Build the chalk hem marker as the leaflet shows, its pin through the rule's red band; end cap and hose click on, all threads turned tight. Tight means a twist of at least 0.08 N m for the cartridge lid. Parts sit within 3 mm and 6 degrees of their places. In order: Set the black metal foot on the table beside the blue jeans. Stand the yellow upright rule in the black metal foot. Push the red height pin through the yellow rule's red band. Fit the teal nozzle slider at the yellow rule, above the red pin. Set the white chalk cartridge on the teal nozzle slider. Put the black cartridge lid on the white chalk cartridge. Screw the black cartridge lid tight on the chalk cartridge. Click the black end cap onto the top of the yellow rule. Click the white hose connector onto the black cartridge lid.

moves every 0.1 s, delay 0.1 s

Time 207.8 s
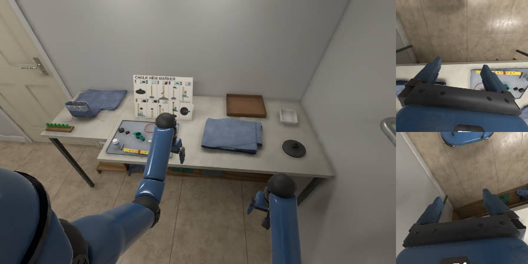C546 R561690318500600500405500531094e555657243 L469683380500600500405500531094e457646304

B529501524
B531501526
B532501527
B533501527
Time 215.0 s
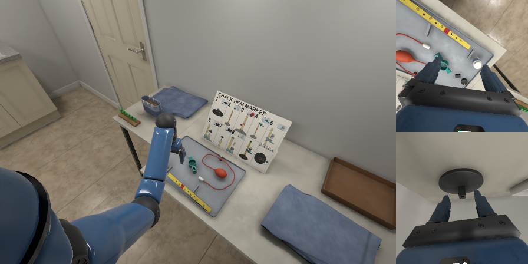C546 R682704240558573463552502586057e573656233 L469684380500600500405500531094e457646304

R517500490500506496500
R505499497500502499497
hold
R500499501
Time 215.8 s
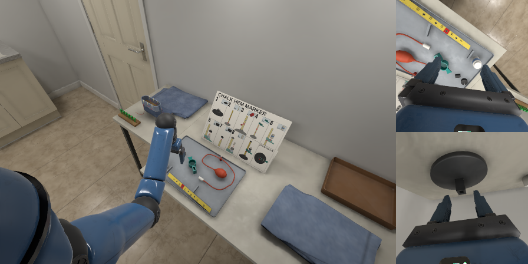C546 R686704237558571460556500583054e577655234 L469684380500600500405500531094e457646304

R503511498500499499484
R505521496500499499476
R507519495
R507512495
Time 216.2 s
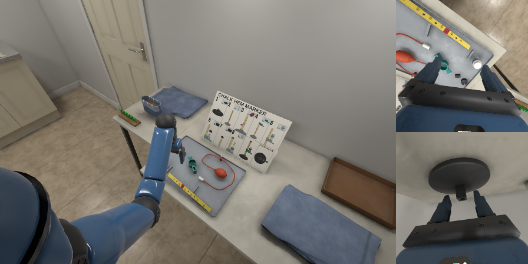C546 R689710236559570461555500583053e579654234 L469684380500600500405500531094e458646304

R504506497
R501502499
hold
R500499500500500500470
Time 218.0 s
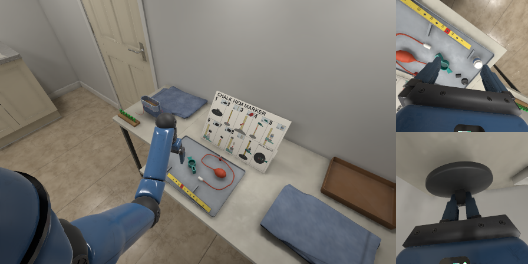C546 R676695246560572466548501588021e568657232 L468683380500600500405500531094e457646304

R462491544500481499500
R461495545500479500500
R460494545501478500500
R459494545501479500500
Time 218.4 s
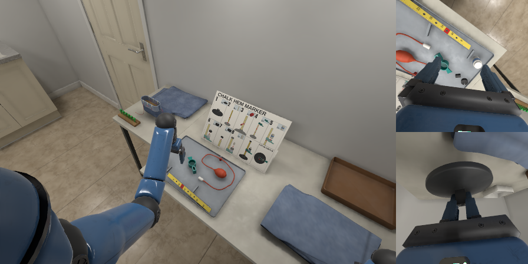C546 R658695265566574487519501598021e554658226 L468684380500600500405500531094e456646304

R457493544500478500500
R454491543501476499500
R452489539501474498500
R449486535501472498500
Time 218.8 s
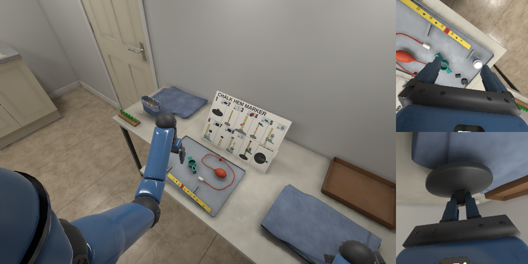C546 R639695283565575511483501599021e546658218 L468684380500600500405500531094e457646303

R447484531502470498500
R445483528503469497500
R443482527502469497500
R443482526502469497500
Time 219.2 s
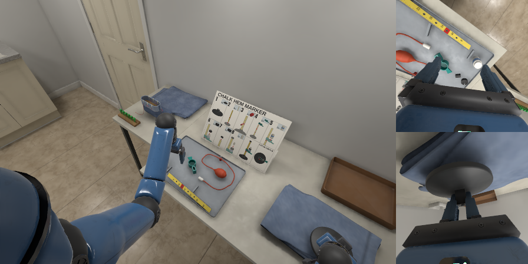C546 R615692296554574540441500580021e540655205 L468684380500600500405500531094e457646304

R443482526503469498500
R444482525503470498500
R447482524503471497500
R456484519503476498500
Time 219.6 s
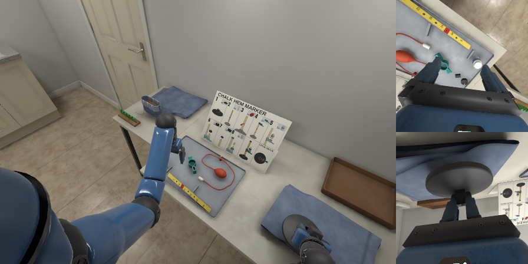C546 R591688307531572562411500546021e541653197 L468684380500600500405500531094e457646303

R467486513503483499500
R482488507503491498500
hold
R498491500502499499500
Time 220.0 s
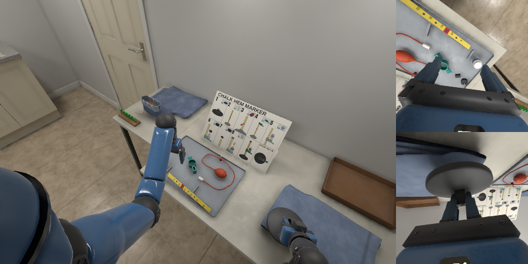C546 R582686311522571567405500531021e543653196 L468684380500600500405500531094e457646303

hold
hold
B501503499
B501509496
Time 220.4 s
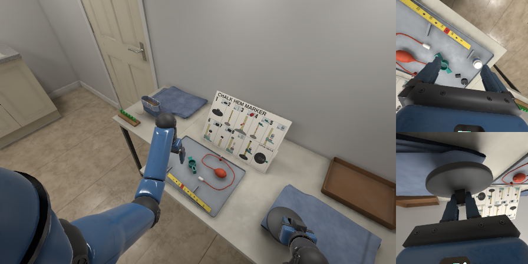C546 R582685311521571567405500530021e543653196 L468684380500600500405500531094e457646304

B501515492
B502521489
B503526487
R497494499 B503532484
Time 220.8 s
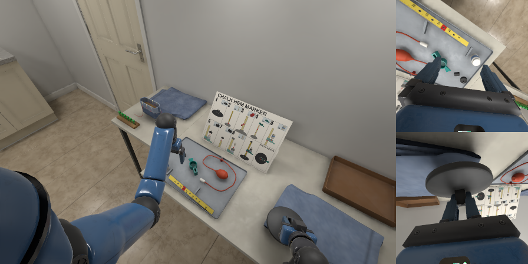C546 R582685311521571567405500530021e543653196 L468684380500600500405500531094e457646304

B504537481
B505542479
B505545477
B505549474
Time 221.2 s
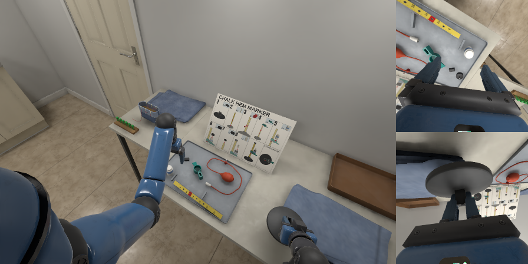C546 R582685311521571567405500530021e543653196 L468684380500600500405500531094e457646304

B506553472
B506556471
B507558470
B507560469
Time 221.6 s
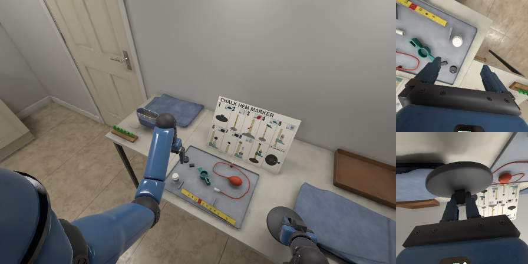C546 R582685311521571567405500530021e543653197 L468684380500600500405500531094e457646304

B507562468
B507563468
B508563468
B508562468
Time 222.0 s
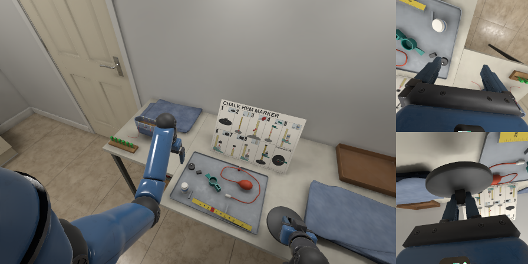C546 R582685311521571567405500530021e543653196 L468684380500600500405500531094e457646304

B507561468
B506559469
B506558470
B507555472
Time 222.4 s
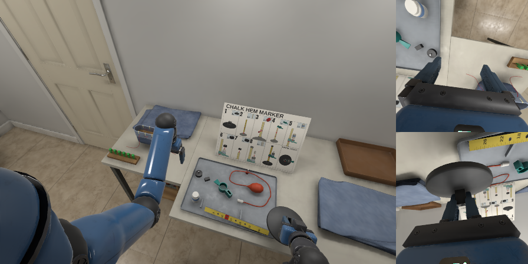C546 R582685311521571567405500530021e543653196 L468684380500600500405500531094e457646303

B506552473
B505548475
B505544477
B505540480
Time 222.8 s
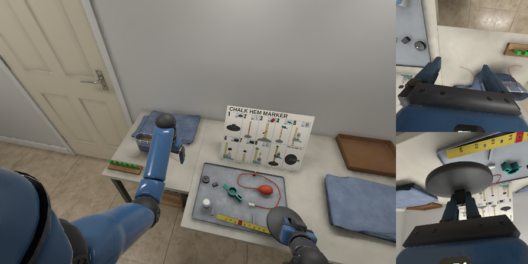C546 R582685311522571567405500530021e544653196 L469684380500600500405500531094e458646303

B504535482
B503530484
B502524487
B501519490
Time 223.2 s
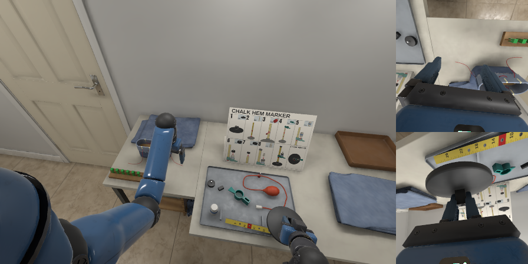C546 R582685311522571567405500530021e544653196 L469684380500600500405500531094e458646303

B501513494
B501507497
hold
hold
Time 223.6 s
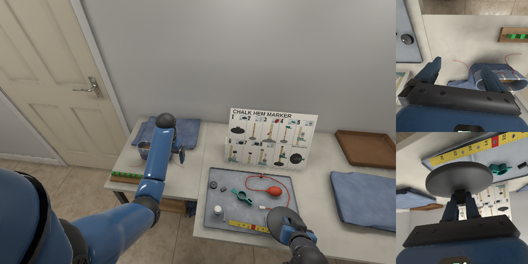C546 R582685311521571567405500530021e544653196 L469684380500600500405500531094e458646303

hold
hold
hold
hold
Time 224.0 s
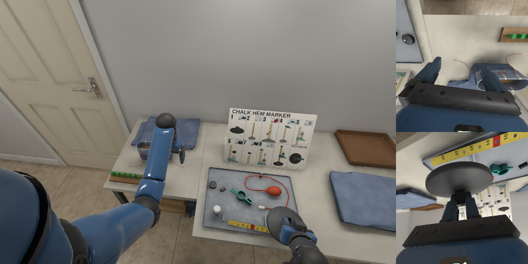C546 R582685311521571567405500530021e543653196 L468684380500600500405500531094e457646304

R485495507500494500500
R471494516499488500500
R459494524499483499500
R452494529499480499500
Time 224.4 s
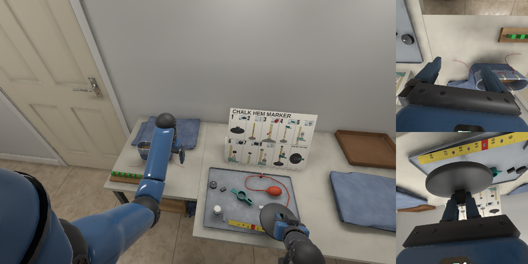C546 R571685318511572568401501514021e548655201 L468684380500600500405500531094e457646304

R448494532499479500500
R447494531499478500500
R447496530499478500500
R448497530499479500500
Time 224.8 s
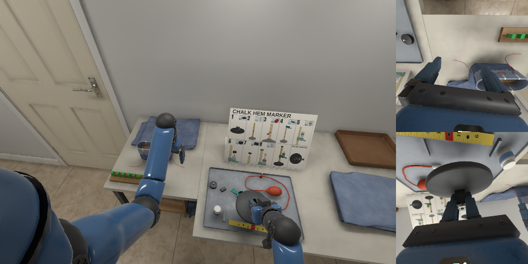C546 R548686333488575565402501481021e553658215 L469684380500600500405500531094e457646303

R449498530500480500500
R450500529501480501500
R450502528501480501500
R451503528501480501500
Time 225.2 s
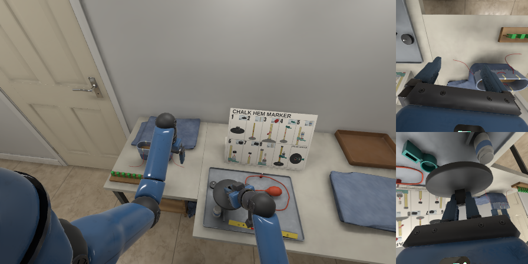C546 R526689347468575558412500452021e552658234 L469684380500600500405500531094e457646303

R450504529502480501500
R451505529502481501500
R452506529502481501500
R453507528502482502500
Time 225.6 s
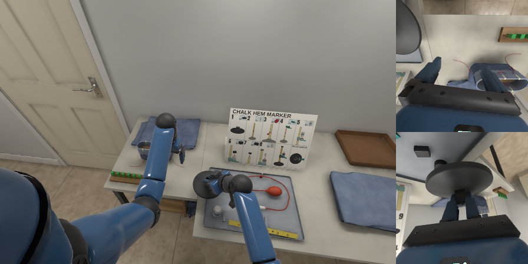C546 R504694361451573547431500428021e548653254 L469684380500600500405500531094e457646303

R456507526502483502500
R460507524502484502500
R468509518502487502500
R479514512501492501500
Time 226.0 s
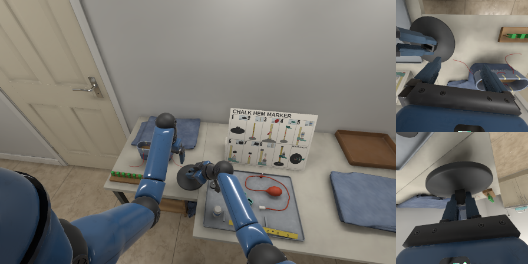C546 R485701372439571535450500413021e541642274 L469684380500600500405500531094e458646303

R490517505501496500500
R499514501
R503510499
R503506499500500501500
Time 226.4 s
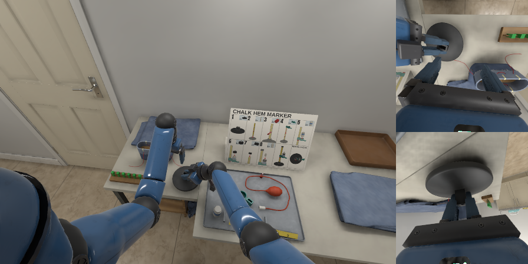C546 R482711373438571533454501411021e538636282 L469684380500600500405500531094e458646303

R501501500
R501497500
hold
hold
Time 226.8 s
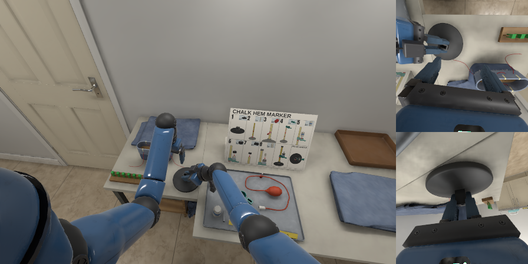C546 R483712373437571533454500411021e538634285 L469684380500600500405500531094e458646303

hold
hold
R500499500500500501520
hold
hold
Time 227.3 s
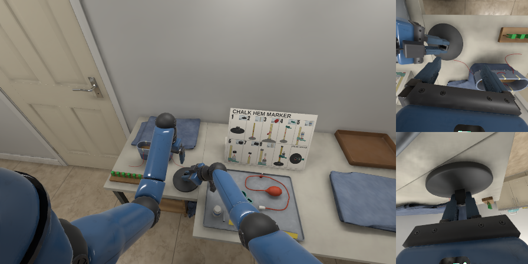C546 R482712374437571533454500411021e537633287 L469684380500600500405500531094e457646304

hold
hold
hold
hold
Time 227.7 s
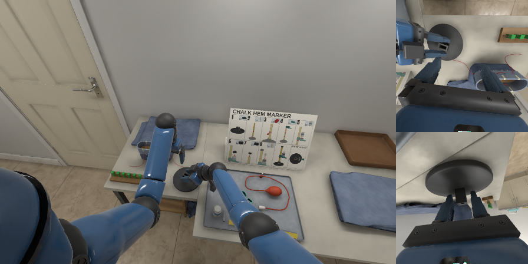C546 R482712374437570533454500411041e537633287 L469684380500600500405500531094e458646304

hold
R500501499
hold
hold
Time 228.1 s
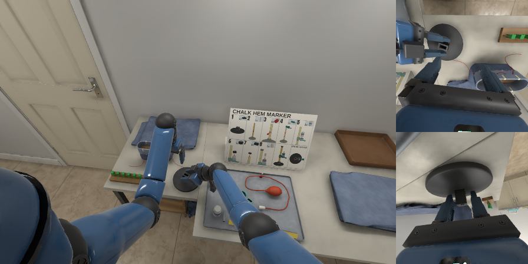C546 R482712374437570533454500411041e537633287 L469684380500600500405500531094e457646304

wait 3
R500499499
hold
hold
R508491496
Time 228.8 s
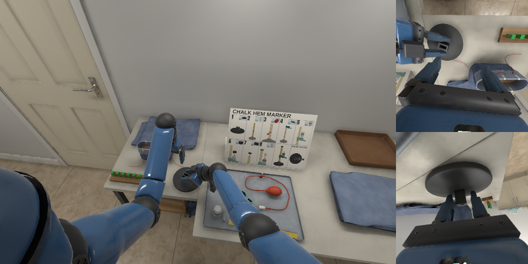C546 R482712374437570533454500411041e538634286 L469684380500600500405500531094e458646304

R516483492
R518480489
R517480490
R510488494
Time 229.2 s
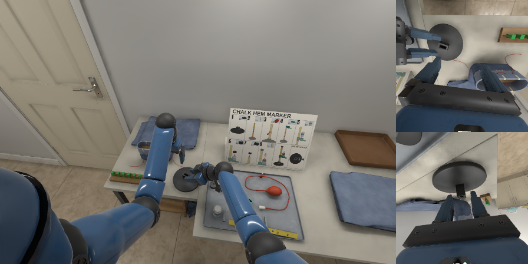C546 R490704370437570533454500411041e543643275 L469684380500600500405500531094e457646304

R502497499500500500500
hold
hold
hold
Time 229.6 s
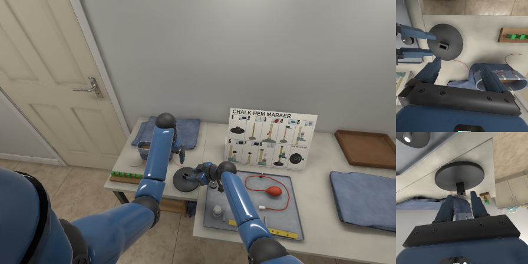C546 R490703370437570533454500411041e543644274 L469684380500600500405500531094e458646304

hold
R516495493499505499500
R532490487498510499500
R543488482497513499500
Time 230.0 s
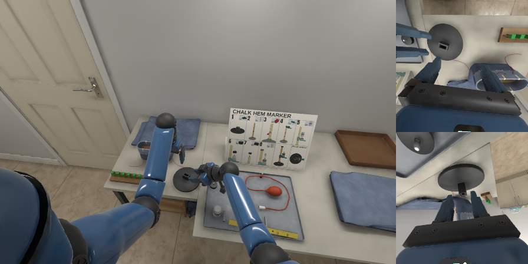C546 R497701367440572536447499415041e546648267 L469684380500600500405500531094e458646304

R550486480496514499500
R553485478496515498500
R553485478496516498500 L502500499500501500495
R553486478496516499500 L514503494499506501500
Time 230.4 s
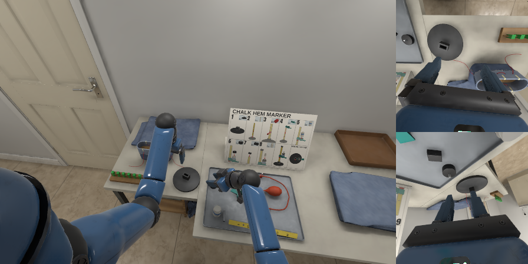C546 R520695358452575545429496430041e552655252 L469684380500600500405500531094e457646304

R553486479496516498500 L529507487498512503487
R554485478495516498500 L542510482497517505500
R555485478495516499500 L550511478496520505479
R555486478496516498500 L554512477495521505500
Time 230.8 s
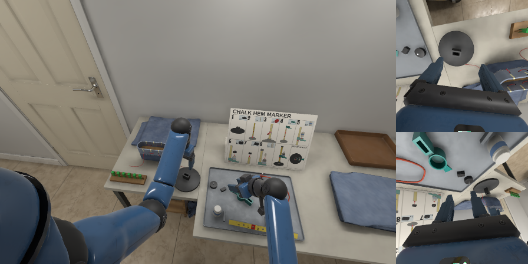C546 R544688348465579550414494449041e555657241 L486688372493600496416496553073e465647301

R554486478496516498500 L554512477495522505493
R553485477496516498500 L553512477496522505500
R554485477496516498500 L552512475496522505491
R554485478495515498500 L549511471496522505500
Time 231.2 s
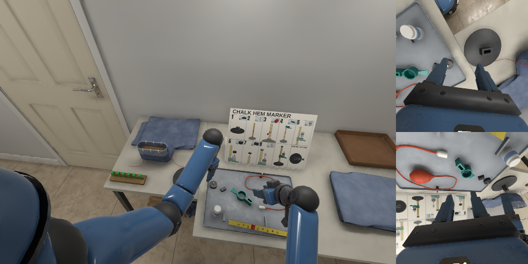C546 R568681338480583552404494472041e556658235 L510694361483598493439495579057e477645299

R555486477495515498500 L547510467497523505492
R555485477496516498500 L543510461497523506500
R554485477496516498500 L538510457497523506492
R554485476496516498500 L536510455497523506500
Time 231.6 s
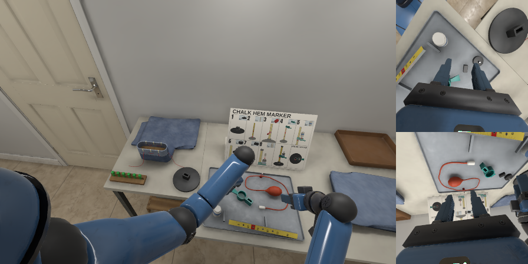C546 R592675327494586550400495496041e559658235 L529698345471596497471494596041e487644292

R554485476495516498500 L536510454497523507492
R554485476495516498500 L535509455497523507500
R553485477496516498500 L534508457497522506495
R547487480496514498500 L530507463497518505500
